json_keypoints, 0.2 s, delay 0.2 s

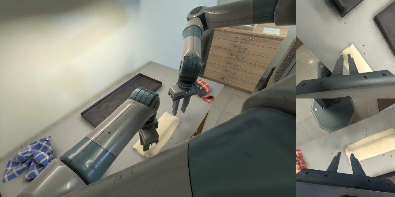R 390 2 842, 8 -1 -100, 50 86 4, 40. L 410 253 846, 8 0 -100, 86 -50 8, 18. Base. Camera 195 466 1378, 48 -56 -67, -79 -61 -5
{"right": {"points": [380.2, 2.9, 961.4, 375.3, -23.6, 840.7, 405.3, 28.1, 842.9]}, "left": {"points": [400.3, 253.0, 965.4, 426.9, 243.1, 847.2, 394.1, 262.0, 844.4]}, "base": [0.0, 0.0, 0.000]}

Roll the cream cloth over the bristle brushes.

{"right": {"points": [380.4, -5.9, 961.3, 375.5, -31.1, 840.3, 405.4, 20.5, 843.1]}, "left": {"points": [400.3, 244.7, 967.7, 427.3, 235.8, 849.6, 394.5, 254.7, 846.8]}, "base": [0.0, -67.5, 0.000]}
